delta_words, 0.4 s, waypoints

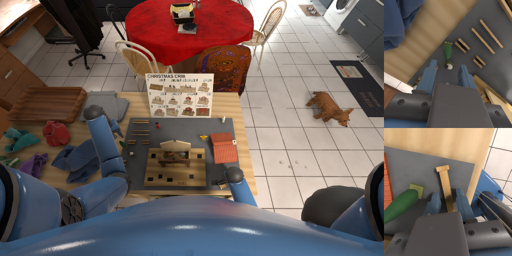R 212 877 163, 16 99 5, 35 0 -94, 32. L -413 754 378, 0 100 0, 86 0 52, 43. Base. Head 0 60. Camera 910, 0 87 50, 100 0 0

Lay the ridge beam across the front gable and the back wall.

R down 9 tipaway 1 L right 0 B500500500
